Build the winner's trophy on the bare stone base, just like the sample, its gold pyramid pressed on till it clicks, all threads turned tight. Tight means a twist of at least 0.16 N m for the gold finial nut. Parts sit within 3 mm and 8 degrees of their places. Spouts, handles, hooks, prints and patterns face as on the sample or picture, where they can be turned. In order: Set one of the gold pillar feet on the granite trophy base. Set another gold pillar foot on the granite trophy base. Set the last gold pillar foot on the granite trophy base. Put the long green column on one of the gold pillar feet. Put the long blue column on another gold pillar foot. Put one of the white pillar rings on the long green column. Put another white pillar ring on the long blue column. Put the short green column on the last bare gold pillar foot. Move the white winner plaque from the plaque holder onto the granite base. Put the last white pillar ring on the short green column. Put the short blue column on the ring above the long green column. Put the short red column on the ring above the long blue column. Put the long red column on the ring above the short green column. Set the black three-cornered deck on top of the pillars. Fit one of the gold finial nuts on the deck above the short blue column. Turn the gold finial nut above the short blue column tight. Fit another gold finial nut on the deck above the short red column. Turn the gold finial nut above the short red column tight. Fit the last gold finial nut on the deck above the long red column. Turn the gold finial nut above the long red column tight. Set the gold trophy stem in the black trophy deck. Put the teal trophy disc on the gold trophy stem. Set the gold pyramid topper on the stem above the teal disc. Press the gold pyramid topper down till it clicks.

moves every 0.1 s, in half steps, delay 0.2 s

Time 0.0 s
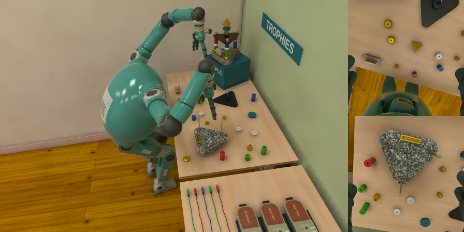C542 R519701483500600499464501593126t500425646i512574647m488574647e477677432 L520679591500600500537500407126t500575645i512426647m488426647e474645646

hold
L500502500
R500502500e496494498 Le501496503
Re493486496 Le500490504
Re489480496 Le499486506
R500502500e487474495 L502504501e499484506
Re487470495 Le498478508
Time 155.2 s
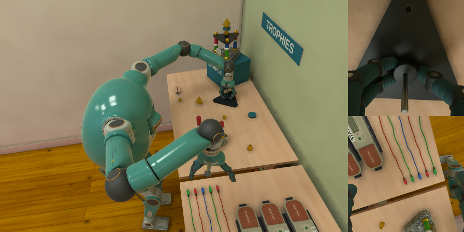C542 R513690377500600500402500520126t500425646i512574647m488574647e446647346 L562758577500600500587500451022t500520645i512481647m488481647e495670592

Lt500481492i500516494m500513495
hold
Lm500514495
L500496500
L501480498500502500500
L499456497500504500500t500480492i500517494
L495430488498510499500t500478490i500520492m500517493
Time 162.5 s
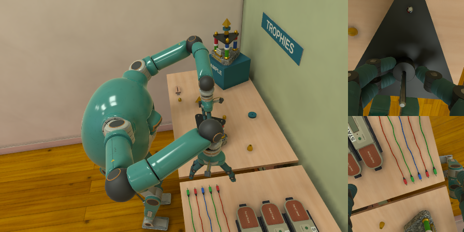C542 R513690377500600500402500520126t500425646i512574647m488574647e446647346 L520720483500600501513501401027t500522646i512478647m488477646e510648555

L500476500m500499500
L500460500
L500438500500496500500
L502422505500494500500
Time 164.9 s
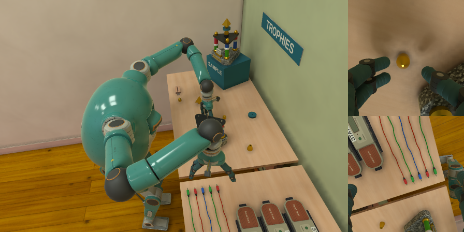C542 R513690377500600500402500520126t500425646i512574647m488574647e446647346 L523752522500600500537500407040t500529646i512471647m488472647e499663586

L497510501t500496500i500505500m500504500
L494520503t500495500i500506500m500505500
L495530504t500495500i500506500m500505500
L496536503t500495500i500506500m500505500
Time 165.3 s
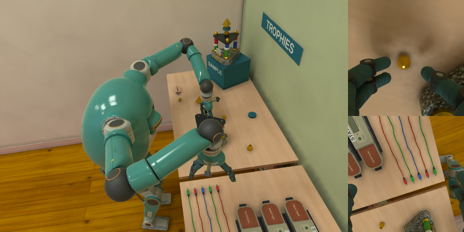C542 R513690377500600500402500520126t500425646i512574647m488574647e446647346 L522754522500600500538500407034t500526646i512475647m488475646e499664586

L497532501t500495500i500506500m500505500
L500522500t500495500i500506500m500505500
L501512498t500495500i500506500m500505500
Lt500495500i500506500m500505500
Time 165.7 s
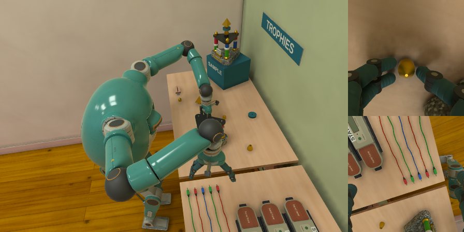C542 R513690377500600500402500520126t500425646i512574647m488574647e446647346 L522760522500600500537500407022t500520645i512482647m488480646e500668585

Lt500495500i500506500m500505500
Lt500501500i500501499m500505500
Lt500497498i500504498m500502499
Lt500491497i500507497m500504498
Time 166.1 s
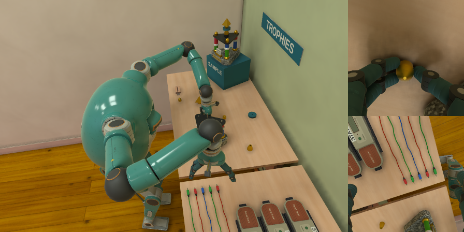C542 R513690377500600500402500520126t500425646i512574647m488574647e446647346 L522761522500600500537500407016t500518646i512484648m488485647e500668585

Lt500488496i500509497m500505498
hold
L500496500500498500500m500506498
L500480500500496500500t500491497
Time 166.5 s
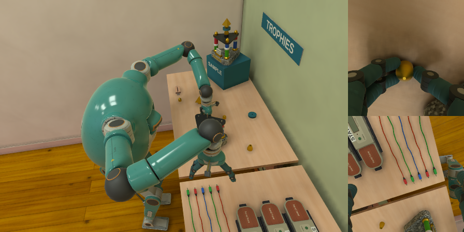C542 R513690377500600500402500520126t500425646i512574647m488574647e446647346 L522761522500600500537500407014t500516645i512485647m488485647e500668585

L500456500500490500500
L501430498500478500500
L500410496500466500500e486448508
L500398491500460500500
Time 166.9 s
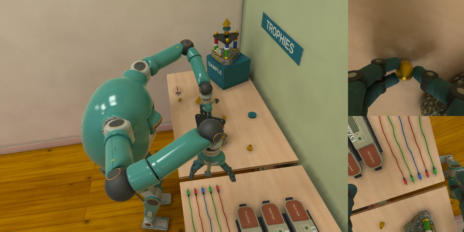C542 R513690378500600500402500520126t500425646i512574647m488574647e446647346 L522752522500600500546500411014t500516645i512485647m488485647e499664587

L499392486500458500500
L497394473502456501500t500490496i500510497m500508497
L495398463502456501500t500488495i500511496
L495404451500456500500t500487495i500512496m500509497e509450466
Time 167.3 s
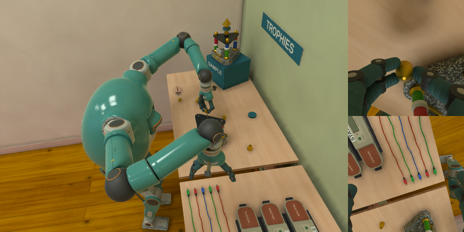C542 R513690378500600500402500520126t500425646i512574647m488574647e446647346 L521728518501600500572499430014t500516645i512485647m488485646e496652587

L492408443500456500500t500491497i500508497m500506498e514450458
Re499496502 L490418431499456502500e519454444
L490428419499456502500
L487440411502456501500
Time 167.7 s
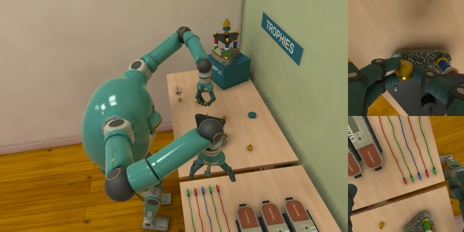C542 R513690378500600500402500520126t500425646i512574647m488574647e446646346 L519708506501600500591499458014t500516645i512485647m488485646e499642577

L488448405501458498500
L487464399500458500500
L485476398500456500500e514470403
L485502398498456499500e512480404
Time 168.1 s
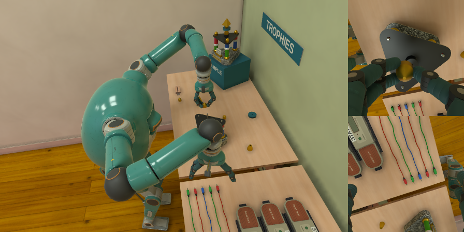C542 R513690377500600500402500520126t500425646i512574647m488574647e446646346 L516697485500600501599500489014t500517646i512485647m488485646e504634558

L486530405498456499500e512498411
L490560431499458502500t500490496i500509497m500507497e513514430
L494576458498462499500t500491496i500508497e514524453
Re501504498 L497570480498470499500t500489496i500509497e513526475
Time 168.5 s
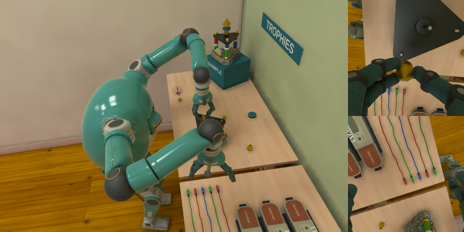C542 R513691377500600500402500520126t500425646i512574647m488574647e446647346 L513702465500600501598500522014t500516645i512485647m488485646e506633538

L499548493498480499500t500488495i500510496m500508497
L500528500t500490496i500509497m500507498
L500506500500498500500t500491497i500508497m500506498
hold
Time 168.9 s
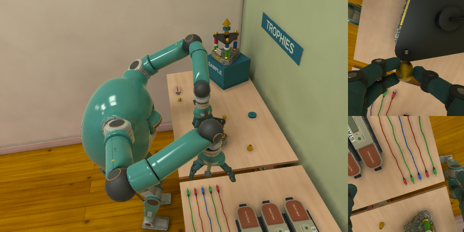C542 R513690377500600500402500520126t500425646i512574647m488574647e446647346 L513714463500600500593500538014t500516645i512485647m488485646e508637535

hold
L497506510
L494512519
L495514518
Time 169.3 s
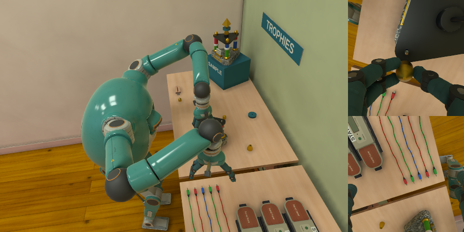C542 R513690377500600500402500520126t500425646i512574647m488574647e446647346 L512714463500600501593500538014t500517645i512485647m488485646e508637535

L496514511
L499514506
L499514502
L500512500
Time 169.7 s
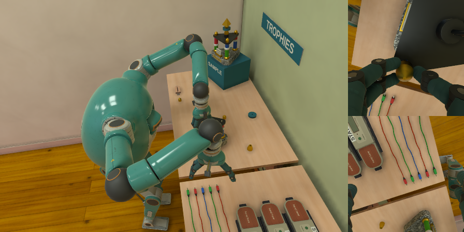C542 R513690377500600500402500520126t500425646i512574647m488574647e446647346 L512718466500600500593500538014t500517645i512485647m488485646e509638538

L500510500
L500510500
L500512500
L500508500
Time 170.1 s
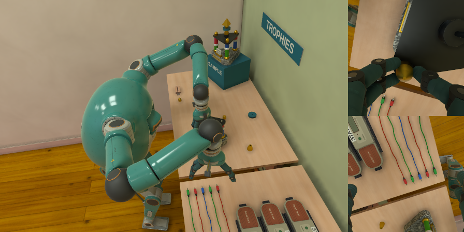C542 R513690377500600500402500520126t500425646i512574647m488574647e446647346 L512720466500600501593500538014t500517645i512485647m488485646e509640537

hold
Lt500489496m500507498
Lt500488495i500509497m500508497
L500502500500502500500t500486494i500511496m500510496
L500502500500516500500t500485493i500512496
L500502500500534500500m500510496
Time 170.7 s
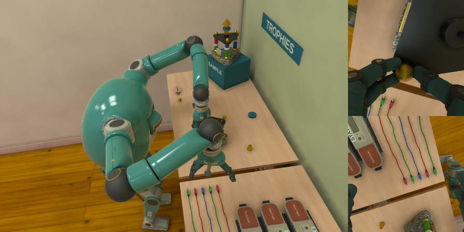C542 R513690377500600500402500520126t500425646i512574647m488574647e446647346 L512721466500600501593500538014t500516645i512486647m488485646e509640537

L500502500500564500500t500485494
L500502500500590500500
L500502500500600500500
L501502498500604500500e506518501
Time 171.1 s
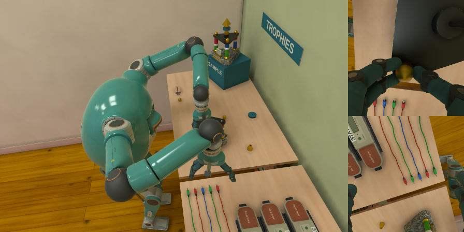C542 R513690377500600500402500520126t500425646i512574647m488574647e446647346 L512721466500600501600500502013t500516645i512486647m488486646e511643538

L501502498500606500500
L500502500499606502500
L500502500499604502500
L500502500498604499500e504514502
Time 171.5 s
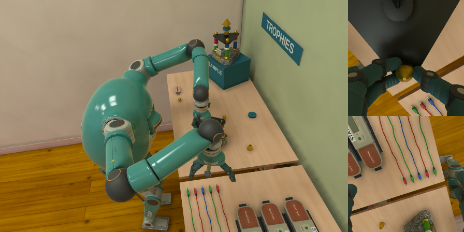C542 R513690377500600500402500520126t500425646i512574647m488574647e446647346 L512721466500600500572500431013t500516645i512486647m488486646e512647539

L500500500498604499500
L501502498500604500500
L501502498500604500500t500489496i500508497m500507498
L500500500500604500500t500488495i500509497m500508497
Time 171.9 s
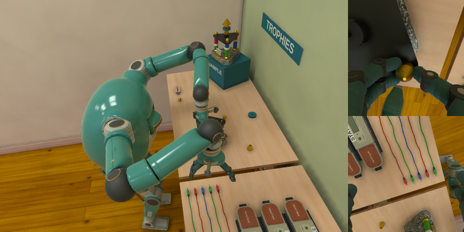C542 R513690377500600500402500520126t500425646i512574647m488574647e446647346 L511721466500600500502500400013t500516645i512486647m488485646e513651539

L500500500500604500500t500487495i500510497m500510497e503510504
L500502500500604500500t500485494i500512496m500511496
L500500500500604500500
L501500498499604502500
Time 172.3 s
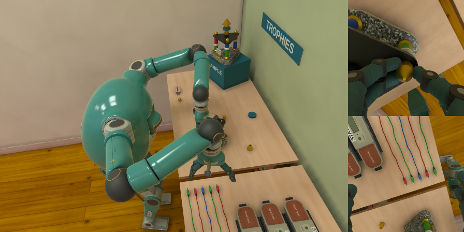C542 R513690378500600500402500520126t500425646i512574647m488574647e446647346 L511721466500600501430500428013t500516645i512486647m488485646e514654540

L501502498499602502500e502510501
L501500498498604499500t500487494i500510496m500509496
L501500498498604499500t500485494i500511496m500510496
L501500498499604502500
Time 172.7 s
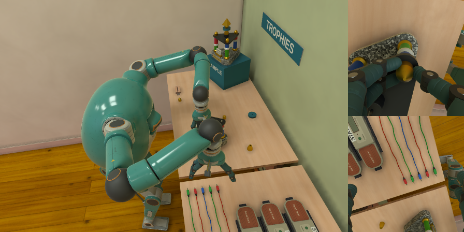C542 R513690378500600500402500520126t500425646i512574647m488574647e446647346 L511721466500600501400500498013t500516645i512486647m488485646e514657540

L501500498500604500500
L501500498500602500500
L501500498500604500500e501506498
L501500498500598500500
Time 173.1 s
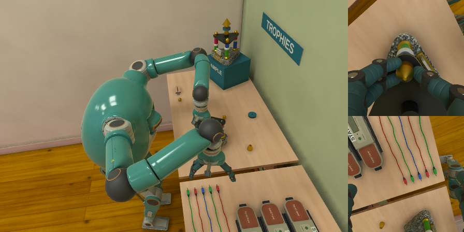C542 R513690378500600500402500520126t500425646i512574647m488574647e446647346 L511721466500600500428500570013t500516645i512486647m488486646e515660541

L501500498500560500500
hold
hold
L499500497499500502500
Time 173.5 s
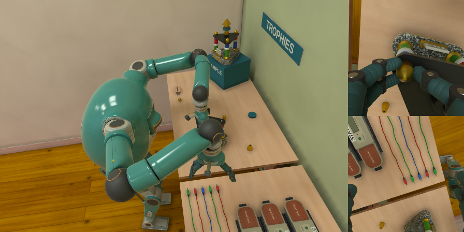C542 R513690378500600500402500520126t500425646i512574647m488574647e446647346 L511721466500600501477499597013t500516645i512486647m488486646e515661541

hold
hold
R508512514506498501500t500504500i500496500m500496500 L499500497500494500500t500488495i500508497m500507497
R519524531515494501500t500505500i500495500m500495500 L499500497500490500500t500496498i500503499m500502499
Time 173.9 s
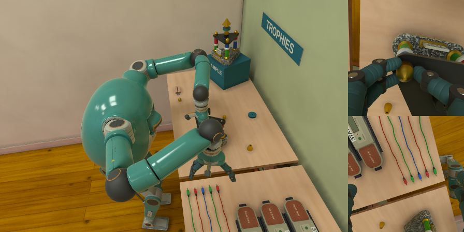C542 R513690378500600500402500520126t500425646i512574647m488574647e446647346 L511721466500600500477500597013t500516645i512486647m488486646e515661541

R532538550521488503500 L499500497500478500500t500501500i500499500m500499500
R541546563528486504500t500504500i500496500m500496500 L499500497500462500500t500502500i500498500m500498500
R545554572532486504500t500504500i500496500m500496500 L499500497500434500500t500503500i500496500m500497500
R545556575534486505500i500496500m500496500 L499500497500406500500t500503500i500495500m500495500e498486499
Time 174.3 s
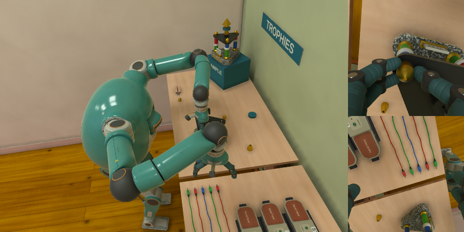C542 R518697386497599512401496514121t500430646i512568647m488568647e453650348 L511721466500600500465499594016t500518646i512486647m488485646e515660541

R545556577533484507500t500503500i500496500m500496500e561528522 L499500497500394500500t500504500i500492500m500494501
R543558580535484508500t500503500i500496500m500496500 L500500500501392498500t500502500i500495500m500496501
R537558582534484509500i500496500m500496500 L502500501500392500500
R529560584533484511500t500503500i500496500m500496500 L502500501500390500500
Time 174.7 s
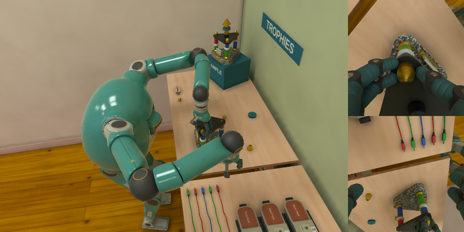C542 R527709404490593536401489500111t500435646i512563647m488563647e467657352 L511721466500600500413500550026t500522646i512479647m488480646e514658540

R524560586531486510500t500503500i500496500m500496500 L500500500500390500500e496482498
R518560588531486510500t500503500i500496500m500496500 L501500498500392500500
R511560588533484511500t500503500i500496500m500496500 L501500498500392500500
R507562591532484513500t500503500i500496500m500496500 L500500500500392500500
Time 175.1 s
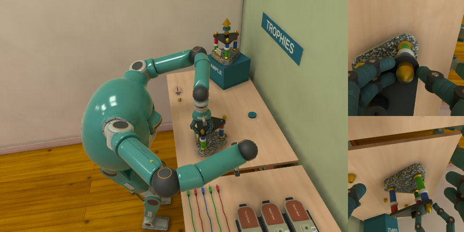C542 R533722423477580555403482485103t500439646i512558647m488558647e480670361 L511721466500600500405500470027t500523646i512478647m488479647e514655540

R503560591531486515500t500503500i500496500m500496500 L500500500500392500500
R499560589530486516500t500503500i500496500m500496500 L502500501500390500500e495480497
R498558583528486515500t500504500i500496500m500496500 L502500501500392500500
R498552579525486513500i500496500m500496500 L503498499500392500500
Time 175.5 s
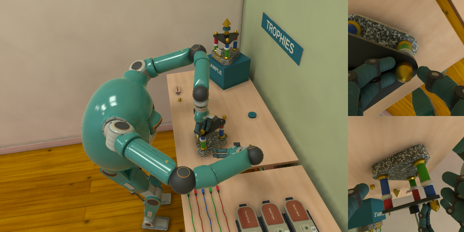C542 R534735443461561569408477469094t500442646i512554647m488554647e491686375 L511721466500600500457500410027t500523646i512478647m488479647e513652540

R497544564518490512500t500504500i500496500m500496500 L502502501502390501500
R497528546513494509500t500504500i500496500m500496500 L500500500500392500500e495480493
R491518534i500496500m500496500 L499500502500392500500
R481514531502500501500t500504500i500496500m500496500 L499500502500392500500
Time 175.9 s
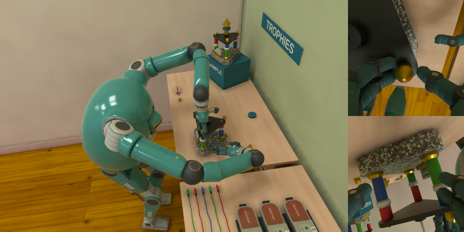C542 R533744459449544574414474457086t500446646i512549647m488549647e496698391 L512721466500600500537500407027t500523646i512478647m488479647e512648539

R477512533t500504500i500495500m500495500 L500500500500390500500
R477516533t500504500 L499500502502392501500e492476493
R483522527t500504500i500495500m500495500 L501500503500392500500
R489526517i500495500m500495500 L499500502501392498500
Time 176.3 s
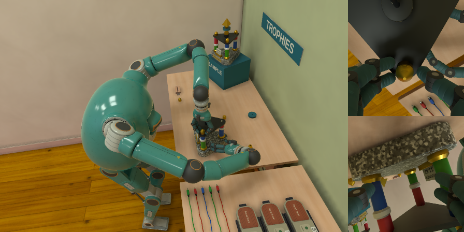C542 R529747467448542575414474455076t500451646i512544647m488544647e495701391 L512721466500600500593500464027t500523646i512478647m488479647e511644538

R493520508t500503500i500495500m500495500 L499500502502392501500
Rt500503500i500495500m500495500 L500500500500392500500
Rt500504500i500495500m500495500 L500500500500390500500
Rt500504500i500495500m500495500 L497500501500398500500e491476491
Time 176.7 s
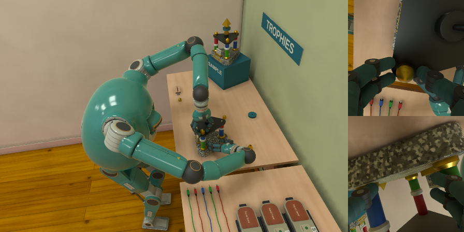C542 R527751470449542575414475455067t500455646i512539647m488539647e495703392 L512721466500600500590500544027t500523646i512478647m488479647e509640537

Rt500505500i500495500m500495500 L500500500500438500500
Rt500505500i500495500m500495500 L500500500500478500500
Rt500505500i500494500m500494500
Rt500505500i500494500m500494500
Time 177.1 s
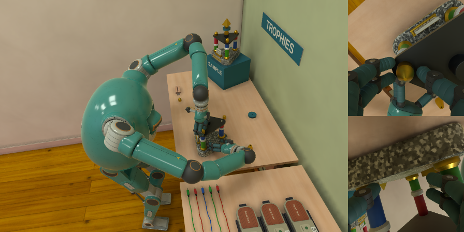C542 R527751470449542575414475455058t500458646i512533647m488533647e495702392 L511721466500600500550500587027t500523646i512478647m488479647e508637536

Rt500505500i500494500m500494500
Rt500505500i500494500m500494500
Rt500505500i500494500m500494500
Rt500505500i500494500m500494500
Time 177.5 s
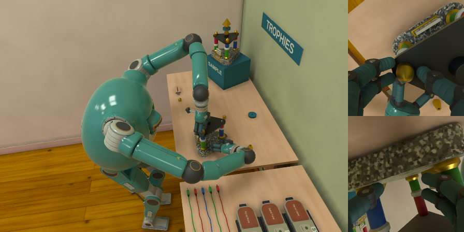C542 R527751470449542575414475455046t500463646i512526647m488526647e495703392 L511721466500600500550500587027t500523646i512478647m488479647e508637536

Rt500506500i500494500m500494500
Rt500506500i500494500m500494500
Rt500506500i500494500m500494500 Lt500497500i500503500m500503500
Rt500506500i500494500m500494500 L500500500500502500500t500495500i500505500m500505500
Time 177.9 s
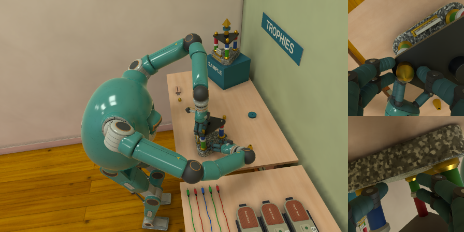C542 R527752470448542575414474455033t500469646i512519647m488519647e495703392 L511721466500600500550500587027t500523646i512478647m488479647e508637536

Rt500506500i500494500m500494500 L500500500500504500500t500495500i500505500m500505500
Rt500506500i500495500m500495500 L500500500500506500500t500495500i500505500m500505500
Rt500506500 L500500500500508500500t500499500i500505500m500505500
Rt500506500 L500500500500516500500i500505500m500501500
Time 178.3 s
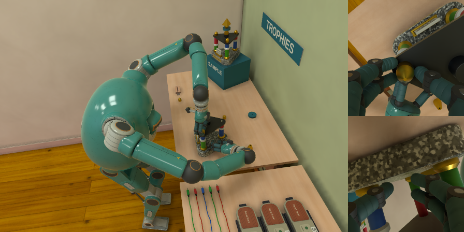C542 R527752470448542575414474455019t500477646i512512647m488512647e495702392 L511721466500600500552500586019t500519646i512482647m488483647e508637536

Rt500506500 L500500500500528500500t500497499i500501499m500502499
Rt500506500 L500500500500558500500t500491497i500505498m500506498
L501500498500588500500t500485494i500508496m500510496
Rt500504498i500497498m500497498 L501500498500602500500t500485494i500510496m500511496
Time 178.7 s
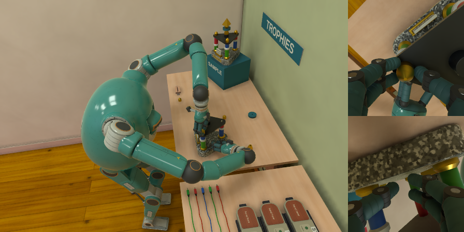C542 R527752470448542575414474455009t500484646i512510647m488510647e495702392 L511721466500600500566500575017t500518646i512485647m488484647e509638537

Rt500503500i500500499m500500499 L501500498500608500500t500485494i500510496m500511496e507518504
L501500498500610500500t500484494i500511496m500512496
Ri500501501m500501501 L499500497500608500500
R500498500 L499500497500608500500
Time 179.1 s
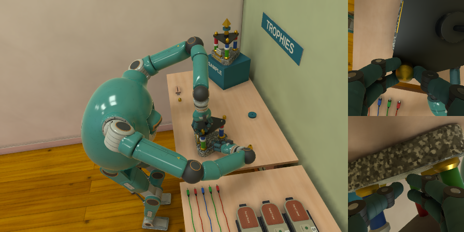C542 R527752470448542575414474455003t500489645i512509646m488509646e495703392 L512721466500600500600500506014t500516645i512486646m488485646e511643538

L499500497499608502500
L499500497499608502500e505516503
L499500497500608500500
L498500499500610500500
